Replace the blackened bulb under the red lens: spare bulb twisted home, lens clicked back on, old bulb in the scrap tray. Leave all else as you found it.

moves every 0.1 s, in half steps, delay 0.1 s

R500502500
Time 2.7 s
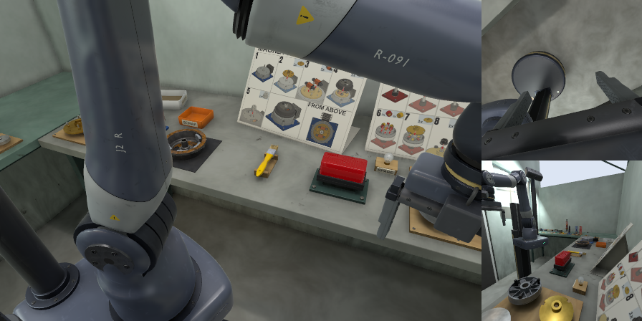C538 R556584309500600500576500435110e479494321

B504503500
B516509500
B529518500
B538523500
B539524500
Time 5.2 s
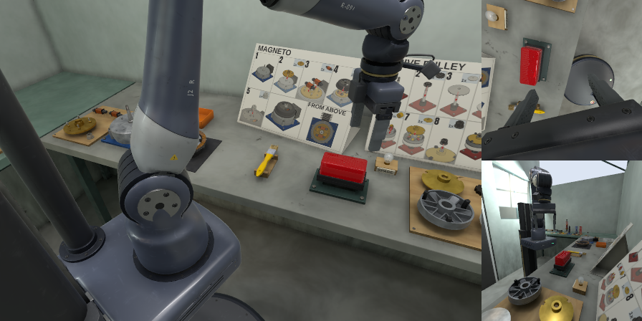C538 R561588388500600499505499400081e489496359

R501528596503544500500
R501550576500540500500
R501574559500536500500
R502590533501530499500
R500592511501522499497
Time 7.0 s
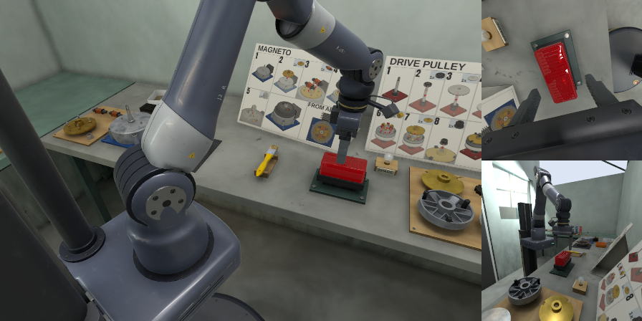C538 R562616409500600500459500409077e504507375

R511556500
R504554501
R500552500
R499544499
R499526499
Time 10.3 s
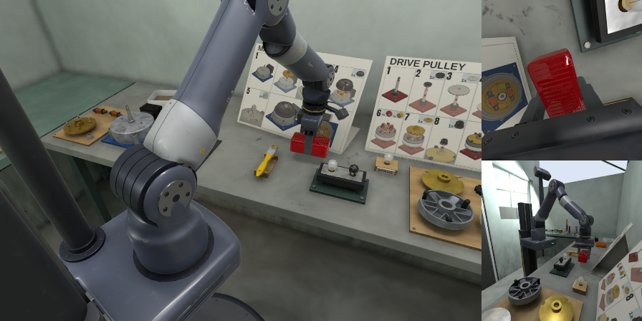C538 R548638443500600499459499409051e506521398

R500528497
hold
hold
hold
R500508500
R500516500
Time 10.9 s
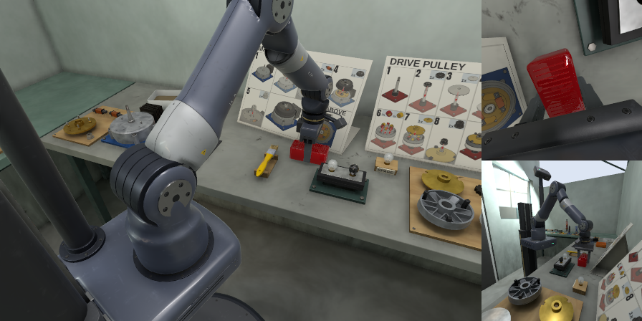C538 R548643443500600500459500409051e508525400

hold
hold
hold
R499504499500500500515
hold
hold
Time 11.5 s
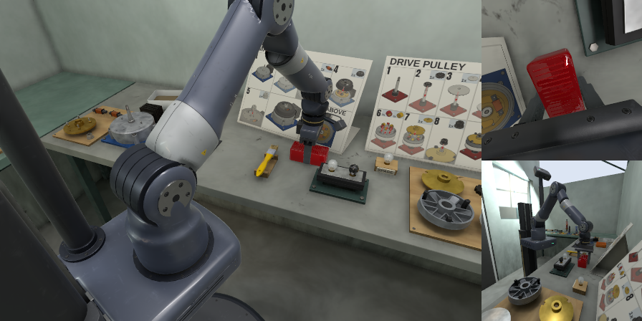C538 R548644443500600500459500409057e508526400

hold
R500502500
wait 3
R500474500
R501444499
R501416496500502500500
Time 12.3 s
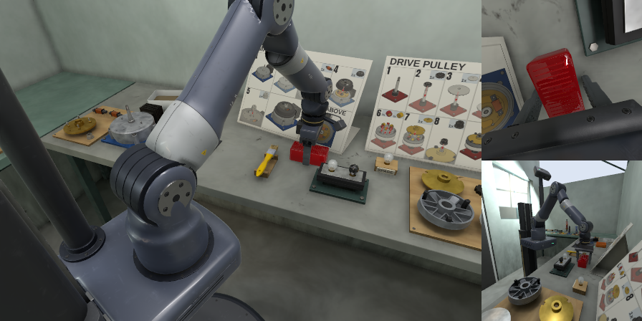C538 R548643443500600500459500409066e508525400

R504406490500508500494
R519412469500524500500
R533436443500542500492
R543466427500554500500
R546488422500558500494
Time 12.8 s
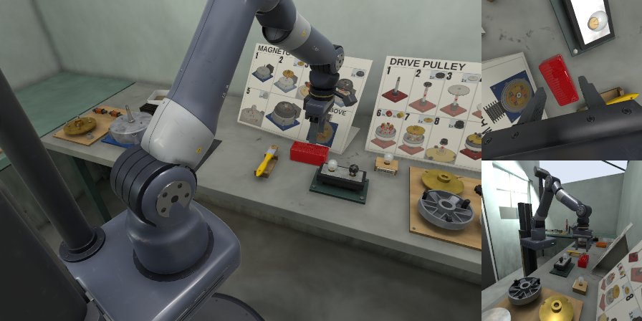C538 R552621437500600500444500417056e503514390

R546502422500558500500
R546502422500558500495
R546502422500558500500
R544504426499556499497
R535506439499546499500
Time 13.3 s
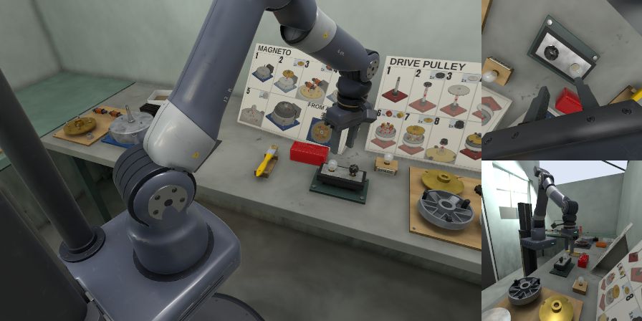C538 R565619416500600501409500458045e508511379

R522506460500532500500
R510506482500516500500
hold
R500502500
hold
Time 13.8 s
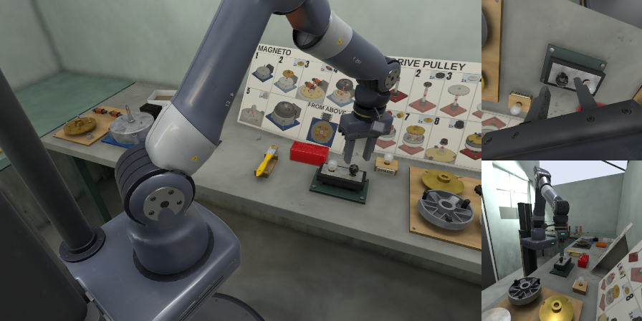C538 R570620406500600500401500483042e511512375

R500504500500500500494
R499522499
R499542499
R497548500
R499544501
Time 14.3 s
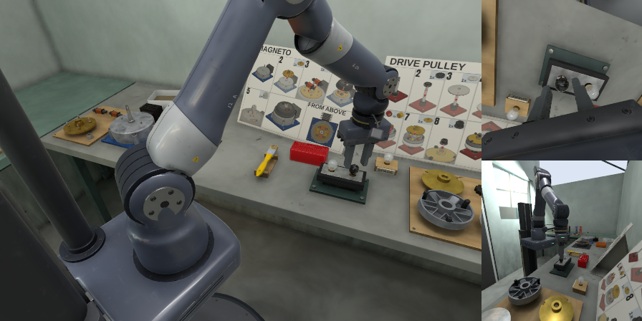C538 R570626406500600500401500483036e512513376

R500526500
hold
hold
R500500500500500500486
hold
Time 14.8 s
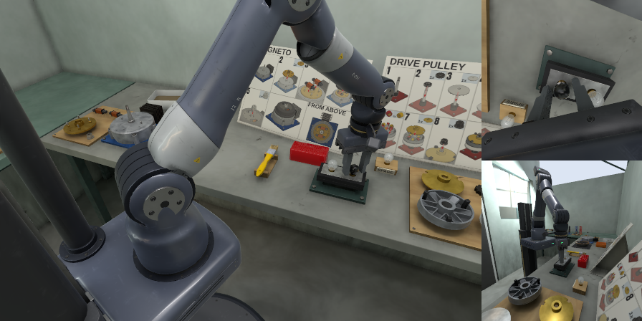C538 R570630406500600500401500483036e515516377

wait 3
R499502499500500500496
hold
hold
R499502499500480500500
R500502500500458500500
R499502499500430500500
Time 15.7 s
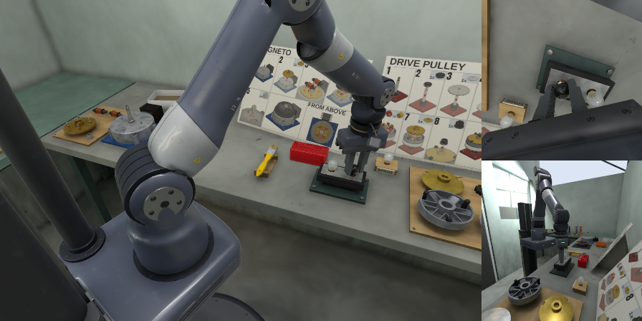C538 R570630406500600500403500478024e515516377

R499502499500408500500
R499502499500398500500
R499502499500396500500
R499502499500394500500
R499502499501394501500
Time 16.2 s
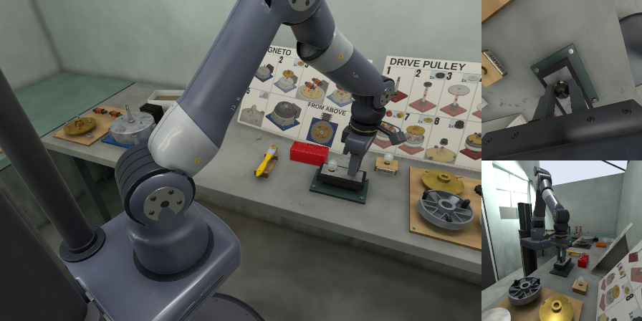C538 R570630407500600500450500414024e515516377

R499502499501404501500
R499502499500414500500
R499502499500434500500
R499502499500456500500
R499502499500478500500
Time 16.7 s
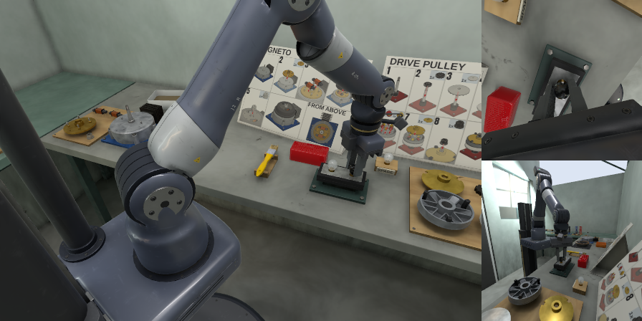C538 R570630407500600500531500405024e515516377

hold
hold
R499482499
R499460499
R493438504500506500500
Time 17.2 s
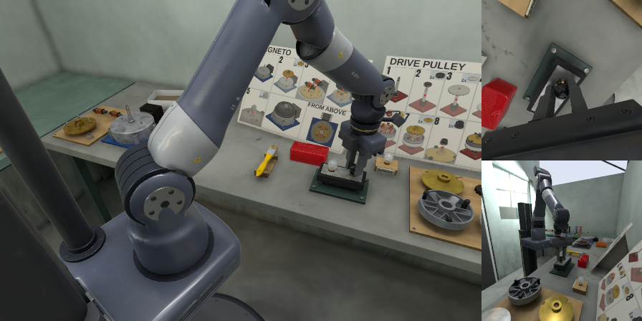C538 R570628407500600500540500408024e514515377

R483428517500512500500
R457444539500516500500
R434472559500516500500
R422490569500514500500
R422498569501514501500
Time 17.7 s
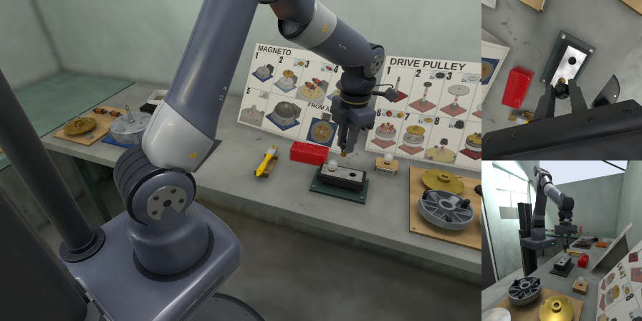C538 R561614414501600500530500405024e503508377

R419502569501514501500
R420502567500514500500
R417502570500514500500
R419502572501514501500
R419502572501514501500
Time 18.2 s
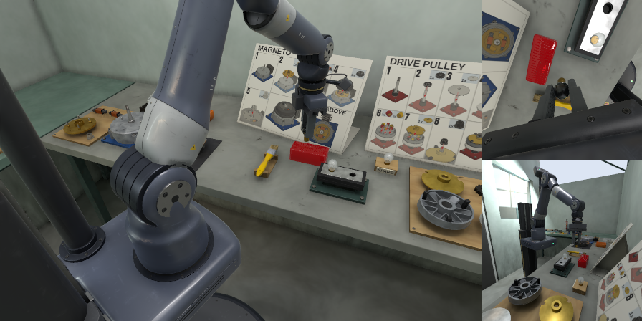C538 R540614433501600500517500402024e493505384

R420502570500514500500
R422502569500512500500
R420502567501512501500
R420502567501514501500
R420502570500514500500
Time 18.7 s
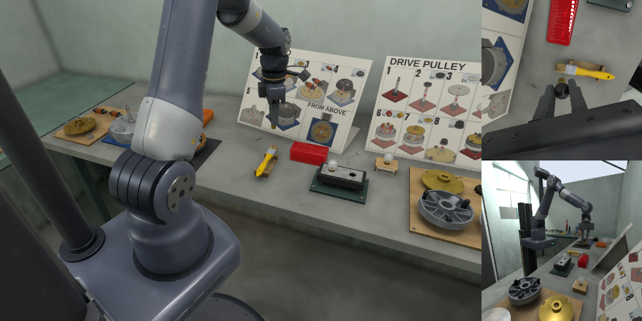C538 R518614452500600500505500400024e484507393

R420502570500514500500
R420502570501514501500
R420502570501514501500
R419502569500514500500
R419502569500514500500
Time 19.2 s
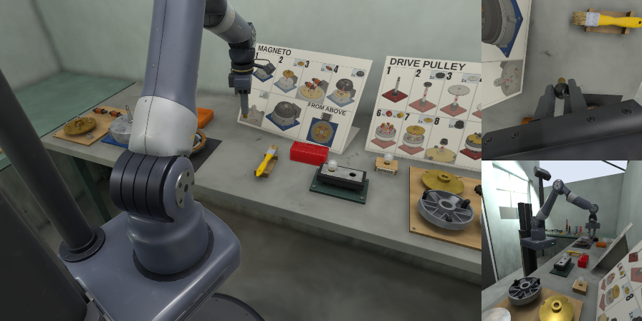C538 R498614470500600500493500400024e476512403

R420502570501514501500
R422502569501512501500
R417502570501514501500
R420502570500514500500
R422502569500514500500
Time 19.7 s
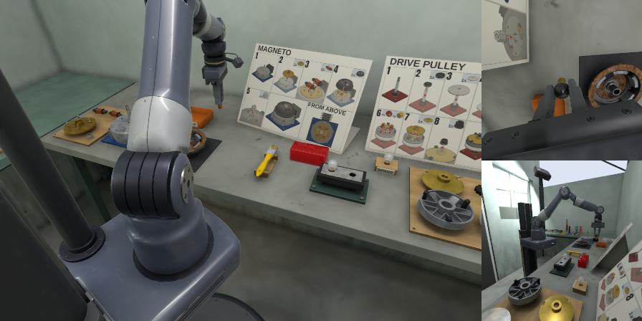C538 R474614491500600500478500402024e466521415

R423502567503514500500
R423508567503514500500
R430530560500514500500
R444554546500516500500
R468560527501514501500
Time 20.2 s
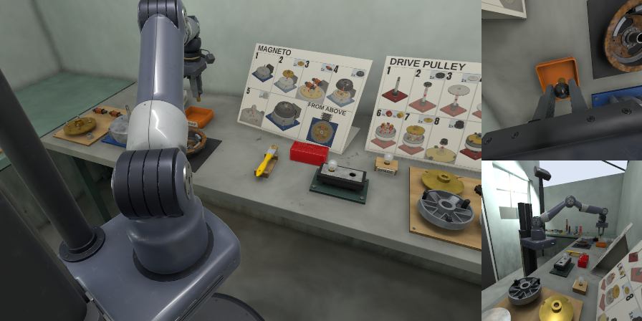C538 R453616509500600499466499406024e456538428

R489552511501508501500
R499528501
hold
hold
R501500499
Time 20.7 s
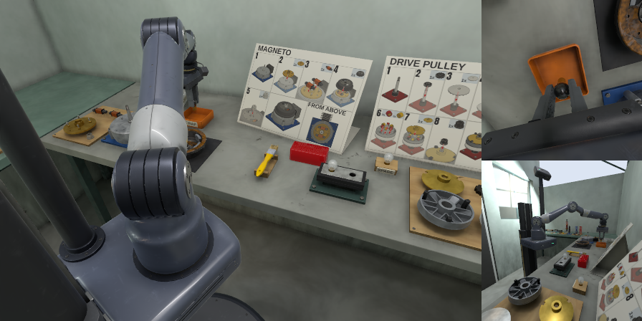C538 R449627513500600500459500409024e454547432

R501504499
R501522499
R501542499
R501552499
R500548497
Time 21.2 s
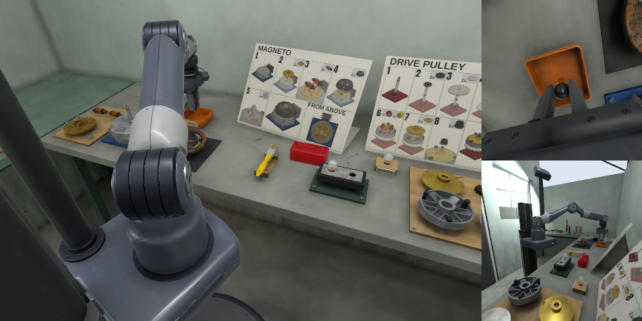C538 R449632513500600499459499409024e454549433

R500536497
R500524497
R501510499501502499500
R501506499
R501506499500500500500
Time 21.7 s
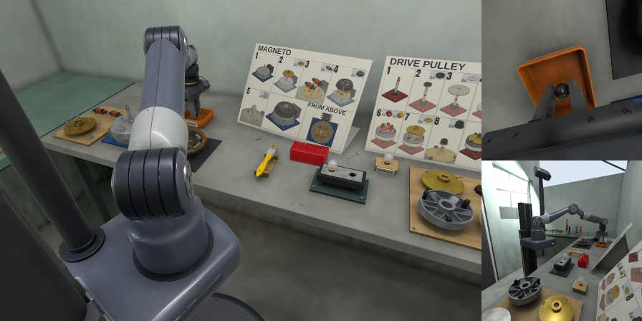C538 R449639513500600500459500409024e454552434

hold
hold
R501502499
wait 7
R501500499500500500514
hold
hold
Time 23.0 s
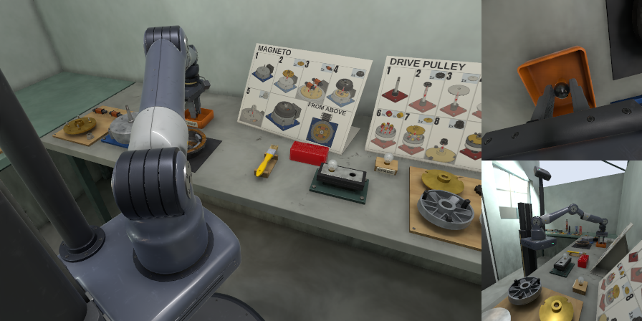C538 R449639513500600500459500409032e454552434

hold
hold
R499502499
hold
hold
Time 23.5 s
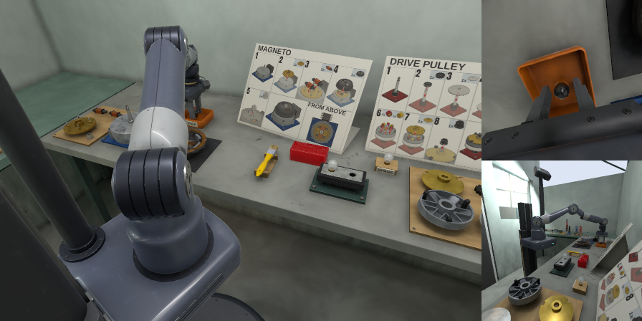C538 R449639513500600500459500409038e454552434

R501500499
hold
R501486499
R500464497
R504436496
R508414494
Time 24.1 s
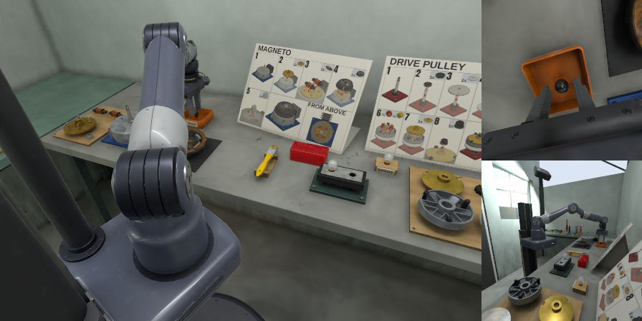C538 R449633513500600500459500409038e454550433

R531418480
R560448458
R586476444
R590494440
R591500438
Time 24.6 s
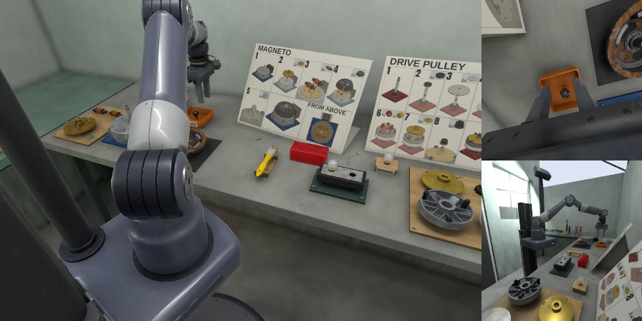C538 R463619504500600500459500409038e460534425

R591500438
R590500440
R593500440
R588500441
R590500440500500500503
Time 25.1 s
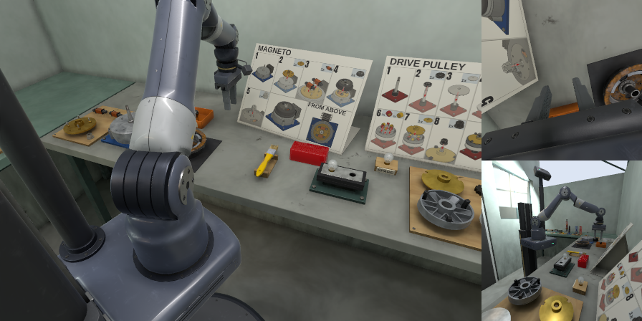C538 R486619489500600500459500409038e472522415

R590502440
R593502440
R590500440
R590500440
R593502440
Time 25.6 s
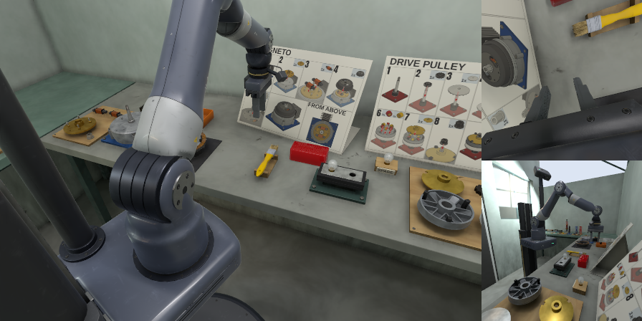C538 R510619473500600500459500409041e483516406

R591502441
R590502440
R591502438
R591502444
R594502444
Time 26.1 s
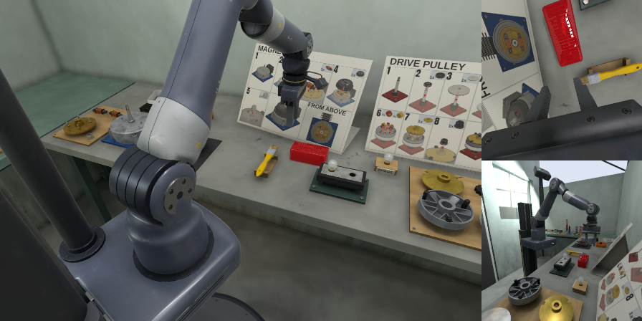C538 R537619455500600500459500409041e495515398

R596502445
R597500449
R596502454
R599502454
R601502457
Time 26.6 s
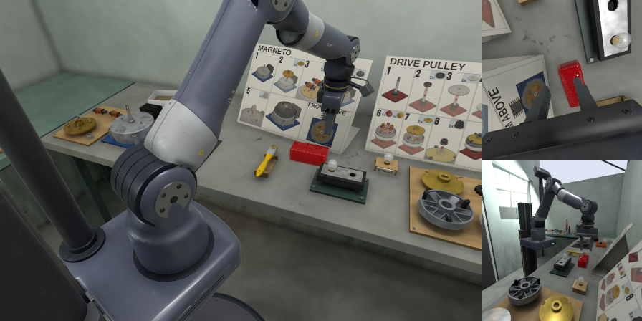C538 R564619441500600500459500409041e508519393

R601502462
R603502464
R601502465
R599512465
R590528468
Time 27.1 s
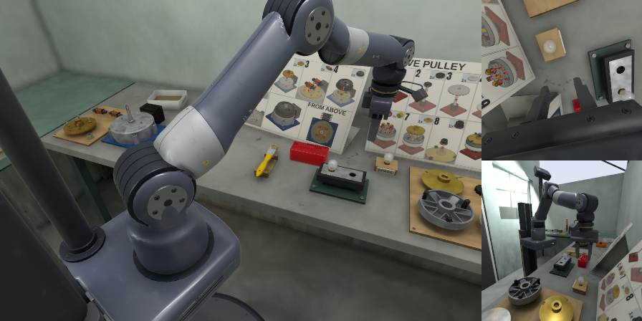C538 R591619431500600500459500409041e523531389

R568542477
R532548490
R508538497
hold
R500504500
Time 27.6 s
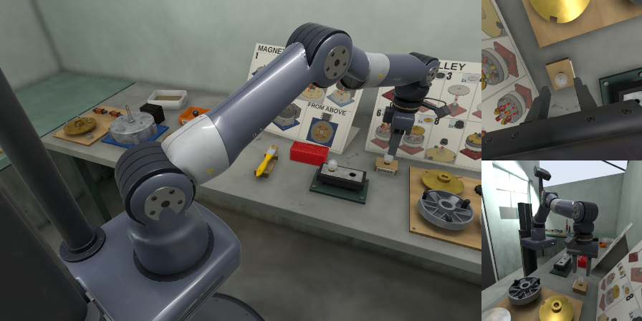C538 R603628427500600500459500409041e533546388

hold
R499502499500500500495
R499514499
R501534499
R501546499
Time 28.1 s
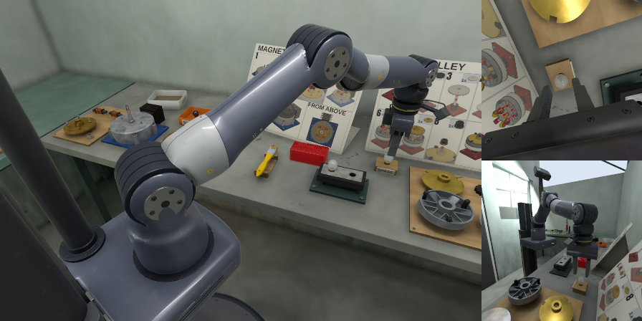C538 R603630427500600500459500409036e533546388

R501548499
R499534499
R499516499
hold
R500502500500500500486
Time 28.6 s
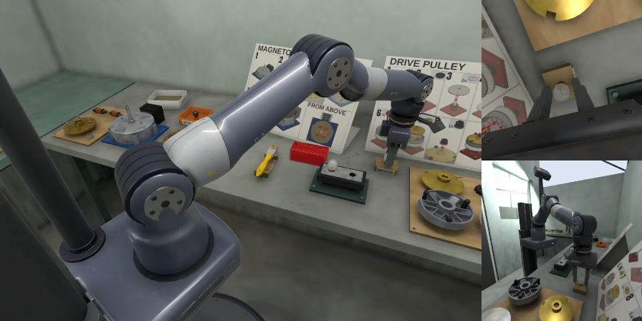C538 R604638427500600500459500409036e534551389

hold
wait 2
R499500499500500500496
hold
hold
R500500500
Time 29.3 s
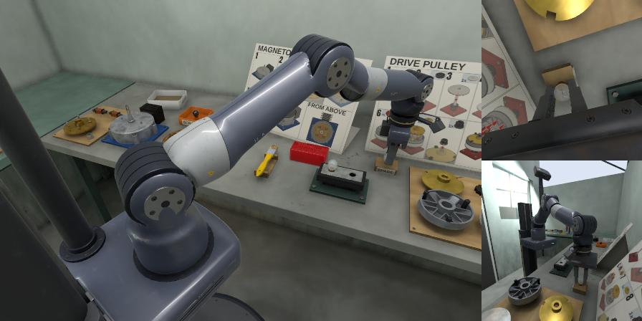C538 R604638427500600500459500409024e534551389

R500484500
R500466500500496500500
R499442499500486500500
R496428499500478500500
R487426493500472500500
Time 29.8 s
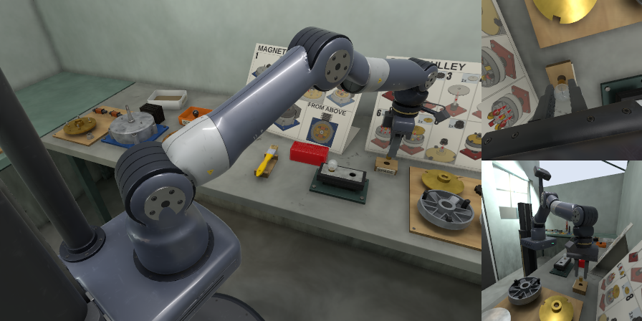C538 R604629427500600500465500406024e533547388

R476430485500466500500
R457446472500464500500
R440466464500466500500
R426486456500468500500
R419496449499468501500
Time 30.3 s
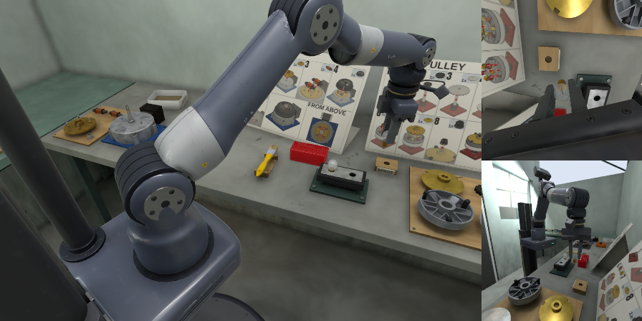C538 R593615420501600500496500400024e525529384

R415500447500466503500
R416504449501466501500
R430518457500468500500
R447536468499470501500
R470544482499476501500
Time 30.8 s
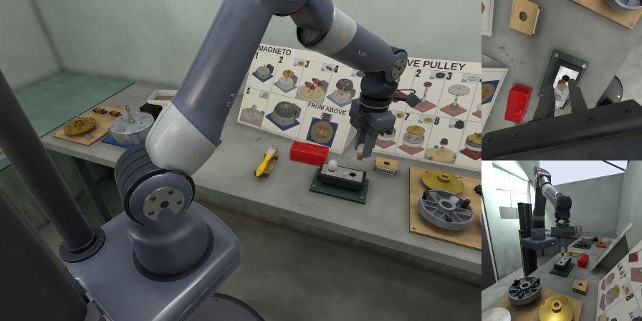C538 R574616409501600501524500403024e511512375

R490542493500482500500
R499528499500490500500
hold
hold
hold
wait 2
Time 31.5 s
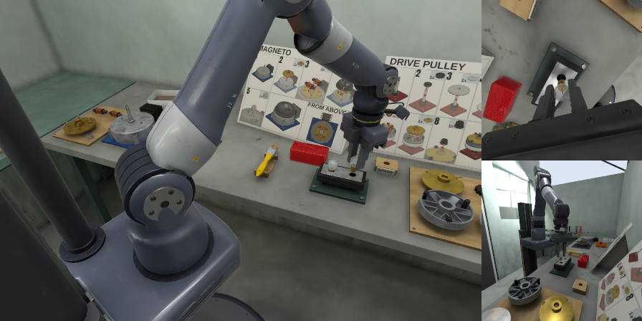C538 R570624406500600500537500407024e512513376

R499502501
hold
R500502500
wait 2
R500512500
R503522500
R503524500
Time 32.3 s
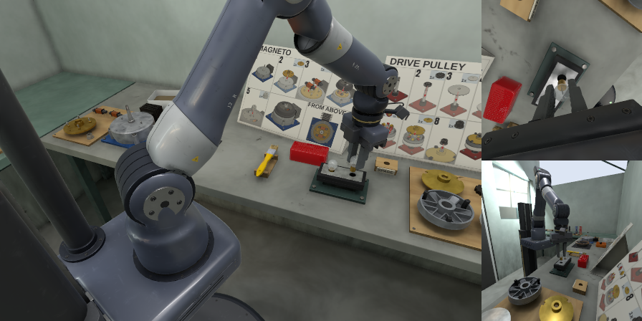C538 R570624407500600500537500407024e512513376

R500520500
R500522500
R500520500
R499514499
hold
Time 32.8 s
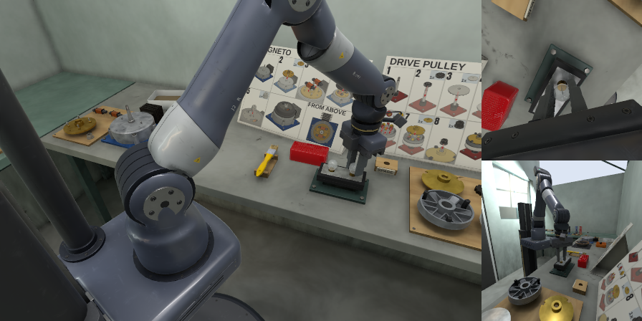C538 R571630407500600500537500407024e515516377

hold
R499502499500520500500
R499502499500546500500
R499502499500572500500
R497502500500592500500
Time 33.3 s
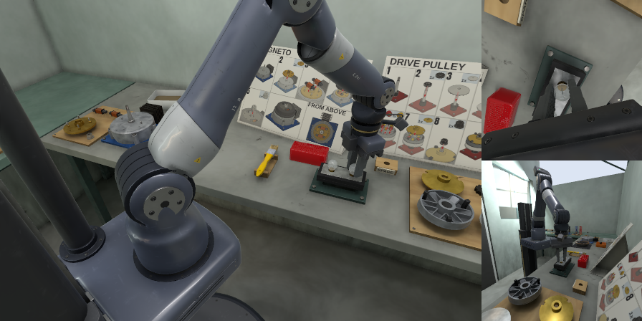C538 R571631407500600500521500402024e515516378

R499502501500602500500
R499502501500606500500
R499502501500606500500
R500502503500600500500
R499502504500584500500
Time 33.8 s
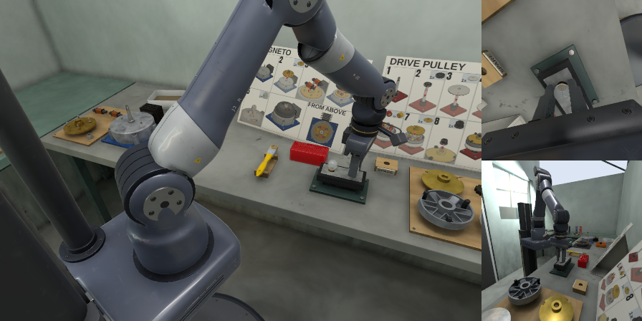C538 R571631406500600500434500425024e515516377

R499502504500568500500
R500502506500550500500
R501502504500538500500
R501502504501522499500
hold
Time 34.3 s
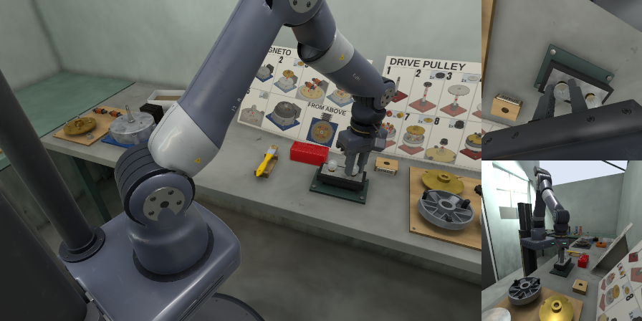C538 R570631406499600499404499473024e515516378

hold
R500502500500500500500
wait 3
R500502500500500500512
hold
hold
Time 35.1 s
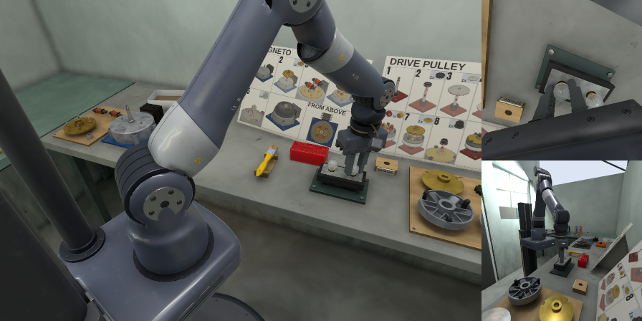C538 R570631406500600500403500476027e515516377

hold
hold
hold
R501476501501488499500
R500450506501476499507
R486440526500464500500
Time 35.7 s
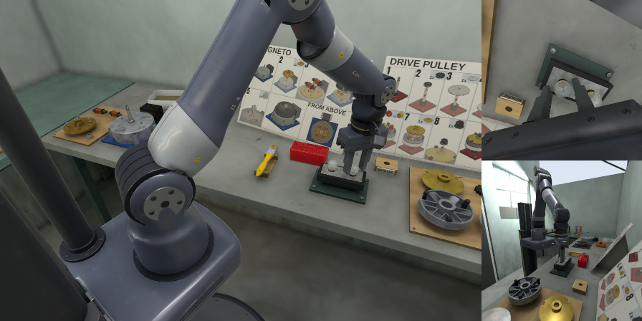C538 R570629407500600500404500473036e515515377

R471452550499456501516
R456472574500454500500
R446490590500454500515
R443502593500456500500
R444506591501454501513
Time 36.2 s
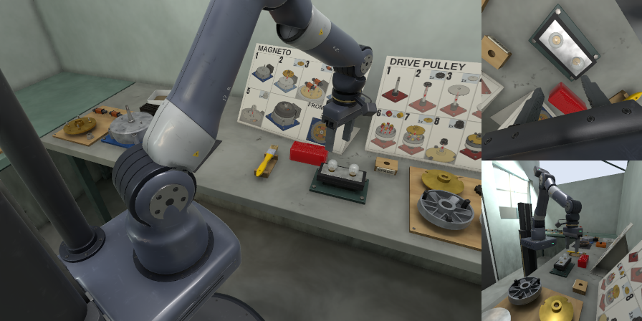C538 R560618424500600500424500435067e506511382

R446514587501452501500
R453524577500454500500
R469538551500462500500
R486546520501472501500
R497532503501484501500
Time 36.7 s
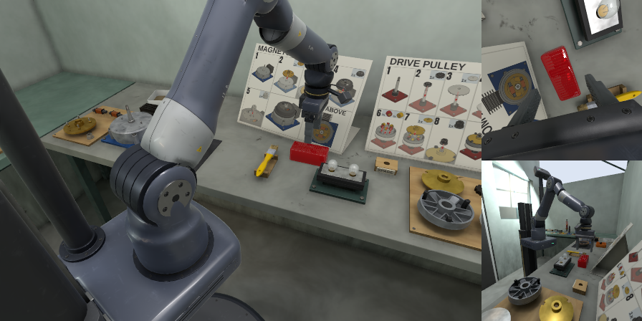C538 R549624443500600499455500411077e502516393

hold
hold
hold
R499526499500500500492
R497550497500500500491
R497560497
